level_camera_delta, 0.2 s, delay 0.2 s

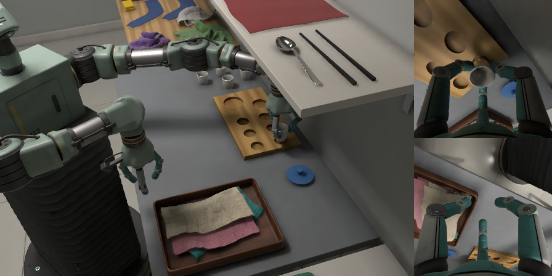R -222 785 750, 0 100 0, -17 0 99, 50, tips 0 -33 147, 29 16 146, -29 17 146. L 196 834 1002, 8 100 0, 100 -8 -1, 37, tips 0 24 146, 24 -14 146, -24 -14 146. Base. Camera 899, -4 65 76, 100 6 0

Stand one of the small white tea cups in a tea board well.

R500500500500500500501t500500500i500500500m500500500 L500513500500500500485t500488495i484510493m516509493 B500500500
